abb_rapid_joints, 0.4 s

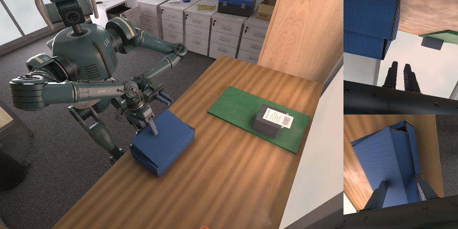R joints 118 25 -123 113 83 -61 1, 470 -91 930, 37 -2 -93, -93 6 -37, 62. L joints 66 34 -106 133 -27 -100 97, 443 85 947, 99 -5 -11, 5 100 0, 15. Torso joints 352. Base. Camera 881 -428 1587, -43 52 -74, 81 59 -6
T_ROB_R: MoveAbsJ [118.3,24.8,-122.9,112.7,83.5,-61.2,1.1], vmax, fine, tool0;
T_ROB_R: g_MoveTo 61.5;
T_ROB_L: MoveAbsJ [66.1,34.3,-105.7,133.5,-27.2,-100.2,97.5], vmax, fine, tool0;
T_ROB_L: g_MoveTo 15.5;
Set_torso [351.6];
Set_base [0.0,0.0,0.0];

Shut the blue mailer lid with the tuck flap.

T_ROB_R: MoveAbsJ [114.9,25.2,-120.4,107.8,95.6,-63.9,-8.5], vmax, fine, tool0;
T_ROB_R: g_MoveTo 84.6;
Set_base [0.1,0.1,0.0];
